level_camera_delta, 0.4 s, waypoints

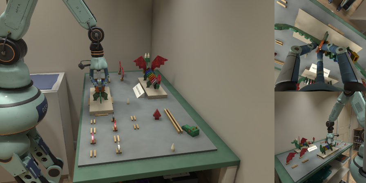R -184 403 1016, 3 100 -6, -17 6 98, 14, tips 0 -19 147, 11 5 145, -12 6 145. Base. Camera 514, 0 39 92, 100 -1 0

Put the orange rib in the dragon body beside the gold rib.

R500487501500500500512t500502499i510507502m494505501 B500500500
